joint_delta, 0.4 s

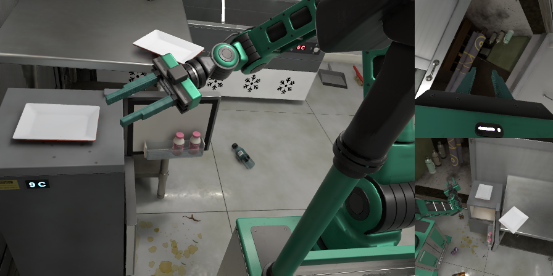R joints -5 31 39 124 -58 6 98, 452 493 1034, -48 85 -20, -78 -52 -34, 48. Camera -111 469 1473, 72 -23 -66, -15 -97 17

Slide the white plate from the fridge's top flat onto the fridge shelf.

R491545445475552468291466
